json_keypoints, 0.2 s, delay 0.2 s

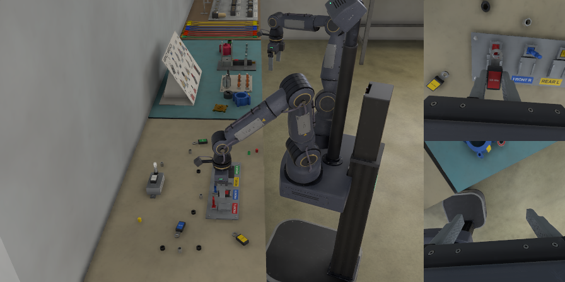R 377 -389 246, 0 0 -100, 0 -100 0, 110. L 292 452 92, 0 0 -100, 35 -94 0, 25. Base. Camera -231 1576 1177, 37 -74 -57, -90 -43 -3
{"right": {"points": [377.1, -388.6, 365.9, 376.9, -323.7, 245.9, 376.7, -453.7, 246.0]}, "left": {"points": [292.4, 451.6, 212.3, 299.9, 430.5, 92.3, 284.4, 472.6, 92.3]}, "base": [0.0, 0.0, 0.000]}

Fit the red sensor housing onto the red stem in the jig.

{"right": {"points": [377.0, -388.5, 365.9, 377.0, -323.7, 245.8, 376.8, -453.7, 246.0]}, "left": {"points": [292.9, 451.3, 200.1, 299.7, 432.1, 80.2, 285.6, 470.2, 80.1]}}
